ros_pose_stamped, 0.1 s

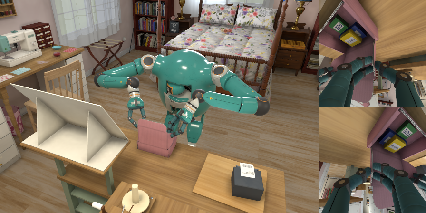R 501 -102 146, 55 39 -73, -57 82 1, 0, tips 0 -10 145, 12 7 146, -12 5 146. L 502 89 148, 54 -40 -74, 59 80 0, 0, tips 0 11 145, 12 -6 146, -12 -4 146. Base. Camera 1393 394 884, -79 -33 -52, -39 92 1
right_pose: {position: {x: 0.5013, y: -0.1016, z: 0.1464}, orientation: {x: -0.279, y: 0.888, z: 0.113, w: 0.348}}
right_gripper: {position: 0.0000}
right_thumb: {thumb_x: 0.0000, thumb_y: -0.0100, thumb_z: 0.1448}
right_index: {index_x: 0.0115, index_y: 0.0067, index_z: 0.1461}
right_middle: {middle_x: -0.0115, middle_y: 0.0050, middle_z: 0.1457}
left_pose: {position: {x: 0.5025, y: 0.0891, z: 0.1479}, orientation: {x: 0.292, y: 0.886, z: -0.111, w: 0.342}}
left_gripper: {position: 0.0000}
left_thumb: {thumb_x: 0.0000, thumb_y: 0.0110, thumb_z: 0.1455}
left_index: {index_x: 0.0115, index_y: -0.0060, index_z: 0.1457}
left_middle: {middle_x: -0.0115, middle_y: -0.0044, middle_z: 0.1456}
base: {forward: 0.0000, left: 0.0000, turn_left: 0.000}

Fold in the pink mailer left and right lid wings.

right_pose: {position: {x: 0.5009, y: -0.0989, z: 0.1449}, orientation: {x: -0.279, y: 0.890, z: 0.113, w: 0.343}}
right_gripper: {position: 0.0005}
right_thumb: {thumb_x: 0.0000, thumb_y: -0.0060, thumb_z: 0.1433}
right_index: {index_x: 0.0115, index_y: 0.0037, index_z: 0.1451}
right_middle: {middle_x: -0.0115, middle_y: 0.0035, middle_z: 0.1452}
left_pose: {position: {x: 0.5004, y: 0.0857, z: 0.1468}, orientation: {x: 0.291, y: 0.888, z: -0.110, w: 0.338}}
left_thumb: {thumb_x: 0.0000, thumb_y: 0.0065, thumb_z: 0.1435}
left_index: {index_x: 0.0115, index_y: -0.0030, index_z: 0.1442}
left_middle: {middle_x: -0.0115, middle_y: -0.0030, middle_z: 0.1446}
base: {forward: 0.0000, left: 0.0001, turn_left: 0.000}
